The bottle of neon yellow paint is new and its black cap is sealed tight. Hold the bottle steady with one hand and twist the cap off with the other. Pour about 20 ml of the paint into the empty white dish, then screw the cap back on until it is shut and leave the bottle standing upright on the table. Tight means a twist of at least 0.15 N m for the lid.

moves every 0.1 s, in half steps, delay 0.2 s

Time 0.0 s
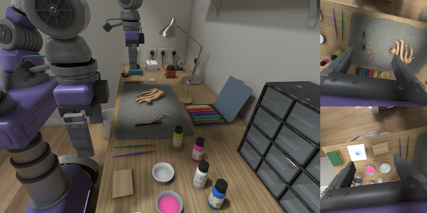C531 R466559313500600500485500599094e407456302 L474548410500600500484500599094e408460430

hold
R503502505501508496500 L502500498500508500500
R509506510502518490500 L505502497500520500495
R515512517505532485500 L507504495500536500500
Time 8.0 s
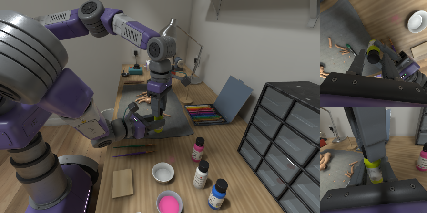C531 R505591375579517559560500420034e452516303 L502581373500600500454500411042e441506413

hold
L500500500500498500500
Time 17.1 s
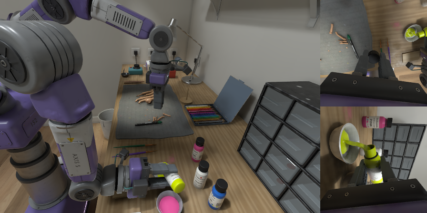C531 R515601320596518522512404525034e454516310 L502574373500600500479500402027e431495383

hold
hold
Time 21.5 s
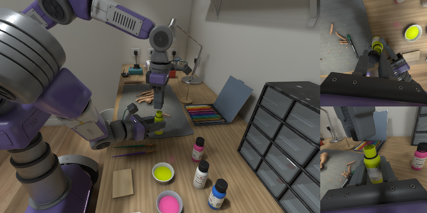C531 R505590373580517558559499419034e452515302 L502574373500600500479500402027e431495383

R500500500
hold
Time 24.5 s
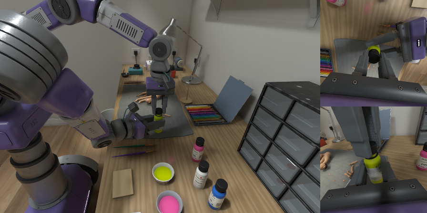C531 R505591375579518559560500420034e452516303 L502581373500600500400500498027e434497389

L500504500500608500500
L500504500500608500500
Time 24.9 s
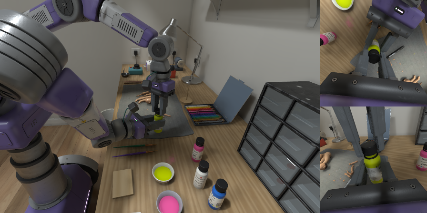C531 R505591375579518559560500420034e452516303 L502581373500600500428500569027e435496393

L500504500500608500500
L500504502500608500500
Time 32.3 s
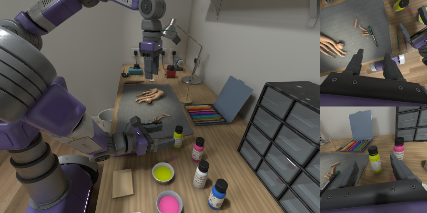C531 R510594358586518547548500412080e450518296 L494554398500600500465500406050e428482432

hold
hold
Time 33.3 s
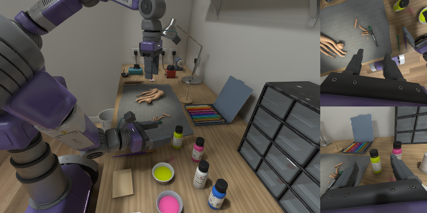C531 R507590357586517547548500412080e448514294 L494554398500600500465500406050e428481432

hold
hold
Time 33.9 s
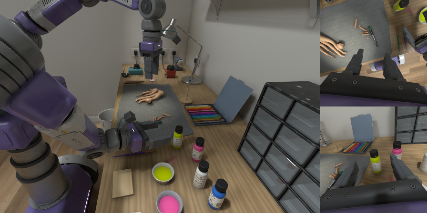C531 R507590357586517547548500412080e448514294 L494554398500600500465500406050e428481432

hold
hold
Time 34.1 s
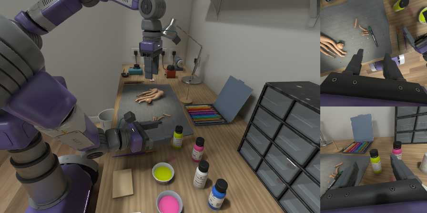C531 R507590357586517547548500412080e448514294 L494554398500600500465500406050e428481432

done
